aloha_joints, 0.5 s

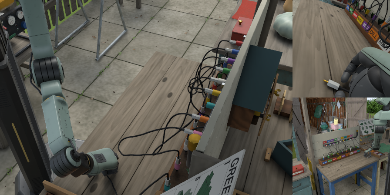R joints 88 33 49 -145 102 82, 203 -489 10, -4 21 -98, 97 26 2, 11, tips 22 34 129, 23 77 130, 8 52 89, -14 48 80. Torso joints 764. Base. Camera 163 -1175 980, 21 70 -68, 96 -29 0
[1.540, 0.583, 0.855, -2.535, 1.775, 1.434, 0.10, 0.022, 0.034, 0.129, 0.023, 0.077, 0.130, 0.008, 0.052, 0.089, -0.014, 0.048, 0.080, 0.764, 0.000, 0.000, 0.000]

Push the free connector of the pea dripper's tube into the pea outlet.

[1.538, 0.599, 0.794, -2.539, 1.739, 1.405, 0.02, 0.022, 0.040, 0.129, 0.025, 0.068, 0.130, 0.008, 0.052, 0.089, -0.014, 0.048, 0.080, 0.764, 0.000, 0.000, 0.000]
